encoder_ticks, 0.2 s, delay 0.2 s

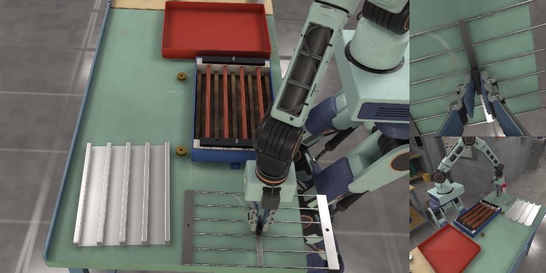R joints -47 43 10 99 -11 39 152, 330 418 23, 0 0 -100, -100 -1 0, 12. Torso joints 327. Base. Camera 476 982 941, -2 -66 -75, -100 -2 4
1513,2540,2161,3172,1923,2489,3782,12,327,0,0,2048

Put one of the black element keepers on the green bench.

1515,2538,2162,3171,1925,2493,3780,27,327,0,0,2048
